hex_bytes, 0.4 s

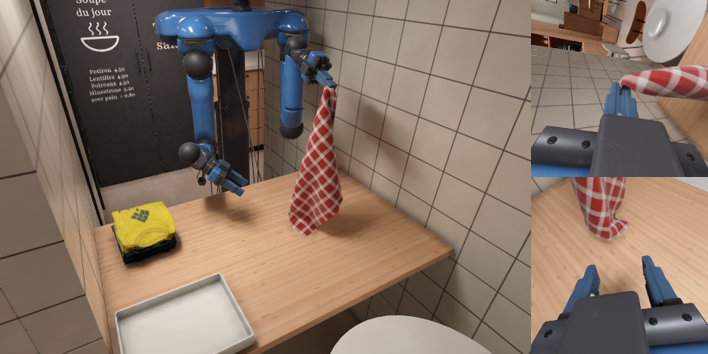R -80 663 1021, 83 54 -15, -15 -5 -99, 60. L 206 294 1034, 44 37 -82, -25 92 29, 2. Base. Camera 829, 1 52 86, 100 -1 0

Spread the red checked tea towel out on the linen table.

7FB80480381A8297F87CD8097AB7D581B83E803FFF800800800
